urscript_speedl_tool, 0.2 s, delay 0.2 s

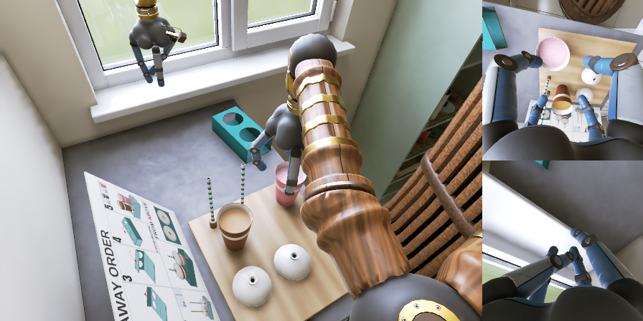R -254 515 853, 0 100 0, -96 0 -29, 0, tips 0 27 161, 32 5 189, -1 37 191, -32 3 189. L 124 535 469, 0 100 0, 99 0 -14, 110, tips 0 65 179, 64 0 179, 0 -65 179, -65 0 179. Base. Camera 1585, 1 74 68, 100 -1 0

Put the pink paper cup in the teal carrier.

speedl(in_tool([0.000, 0.000, 0.000, 0.00, 0.00, 0.00]), a=5) # right
rq_move(255) # right
set_thumb([0.000, 0.000, 0.000]) # right
set_index([0.000, 0.000, 0.000]) # right
set_middle([0.000, 0.000, 0.000]) # right
set_ring([0.000, 0.000, 0.000]) # right
speedl(in_tool([0.031, 0.007, 0.074, 0.00, 0.00, 0.00]), a=5) # left
rq_move(112) # left
set_thumb([0.000, 0.000, 0.000]) # left
set_index([0.000, 0.000, 0.000]) # left
set_middle([0.000, 0.000, 0.000]) # left
set_ring([0.000, 0.000, 0.000]) # left
set_base([0.000, 0.000, 0.00])
